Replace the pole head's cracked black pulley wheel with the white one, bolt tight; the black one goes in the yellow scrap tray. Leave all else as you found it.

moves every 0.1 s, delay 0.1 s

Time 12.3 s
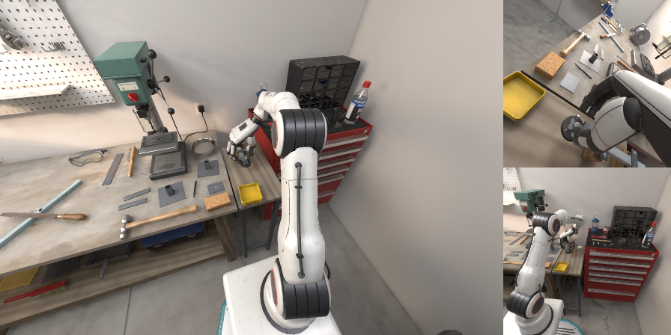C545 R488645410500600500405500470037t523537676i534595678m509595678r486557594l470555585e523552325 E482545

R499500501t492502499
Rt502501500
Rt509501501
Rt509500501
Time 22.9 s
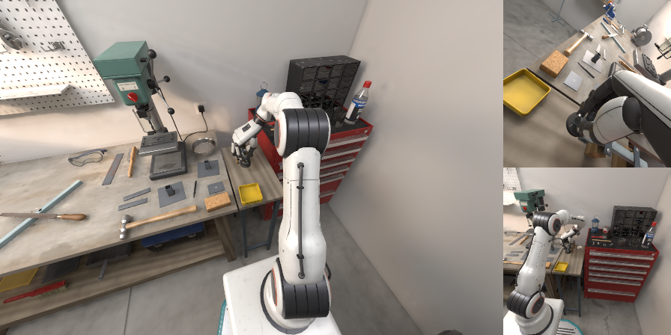C546 R491646408500600500405500469006t521552677i535578679m509580678r486557590l470556581e524551324 E482545

R501479499t502511497m500495498r500500496
R502478498m500496498r500501496l500501497
R512485492r500501496l500501497
R528497484
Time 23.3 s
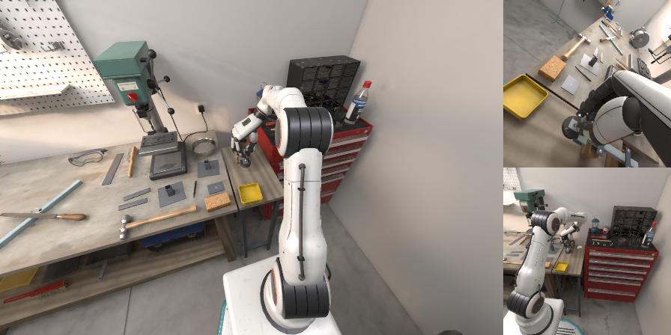C546 R492637407500600500405500469006t521552677i535578679m509580678r486557585l470557577e525550322 E482545

R537512479r499501497l500501497
R538524478t502512496i498493497m500495498r499501497
R530532482t502513496i498492497r499502498l500501498
R520534488t502515496m500494498
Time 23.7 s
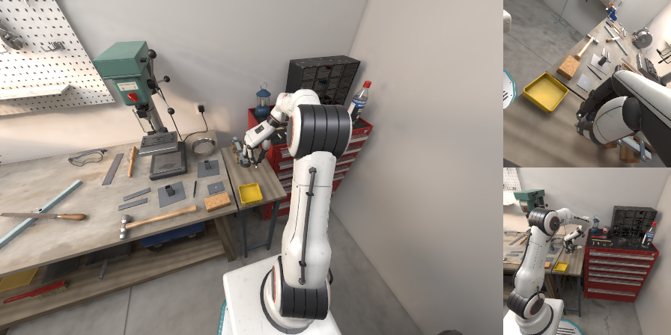C546 R507644399500600501405500469006t521552677i535578679m509580678r486558581l469559573e529546316 E482545

R510530494i497491497r500502499
R504521497r500502499
R501512499m499494497
R500506498
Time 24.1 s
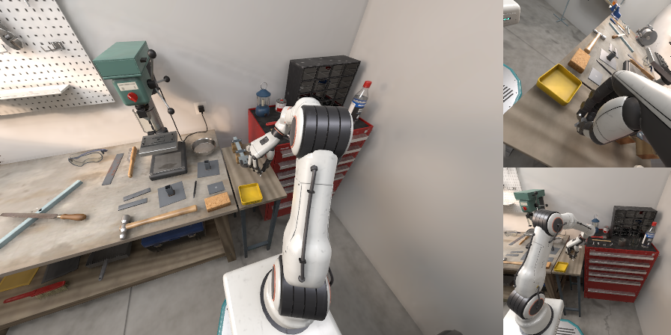C546 R511656397500600500405500469005t521553677i534579679m509580678r486561580l469559572e531547318 E482545

R500502499t502510497i499492497m499496498
hold
hold
hold
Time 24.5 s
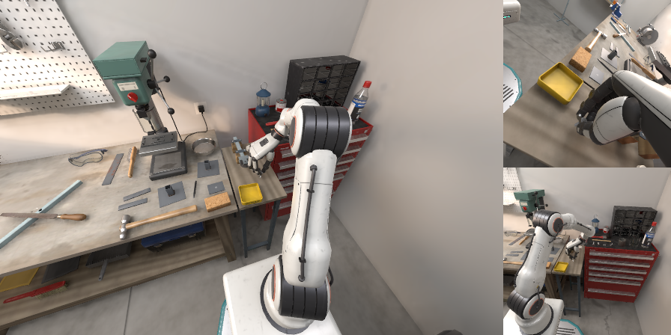C546 R511657397500600500405500469006t521552677i535578679m508580678r486561580l469559572e531548319 E482545

hold
R500501498
R501503498
R501504499499500501500
R501503499
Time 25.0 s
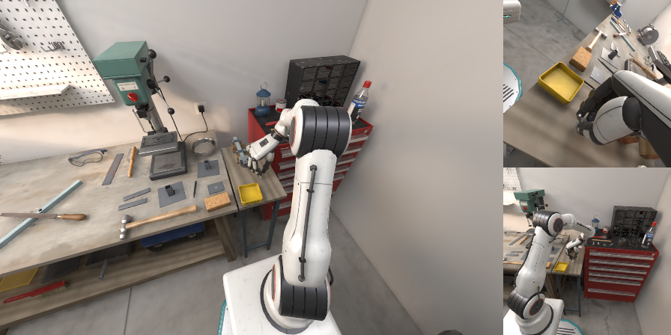C546 R511658396500600500405500469006t521552677i535578679m508580678r486561580l469559572e531548319 E482545

R500502499
R500501499
R500502499
hold
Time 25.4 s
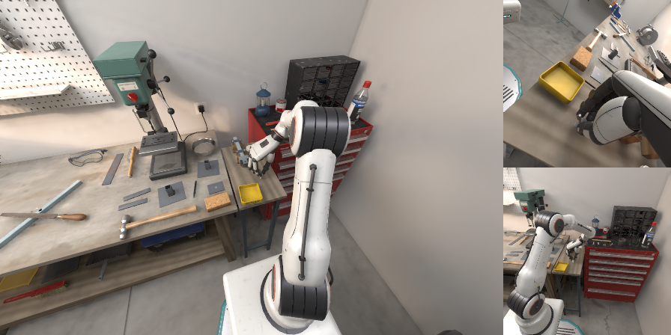C546 R511660396499600499405499469006t521552677i535578679m508580678r486561580l469559572e532549320 E482545

R500499499
Rt503512496m500496498
hold
hold
Ri498492497
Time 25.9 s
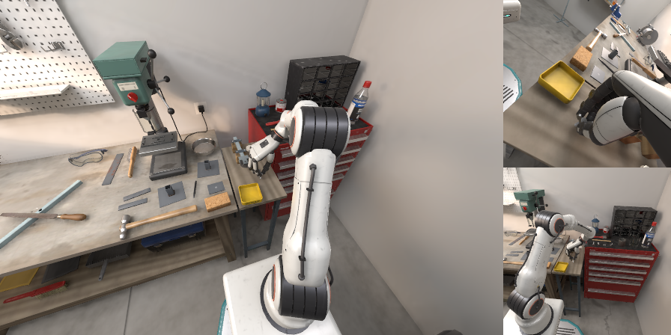C546 R511660397499600499405499469006t521552677i535578679m509580678r486561580l469559572e532549320 E482545

hold
Rt502509498i498494498m500497499
R500499498500499500500t501503499i499498499m500499499
R500499498500498500500t500499500i500501500m500501500
R500499499500498500500t500499500i500501500m500502500
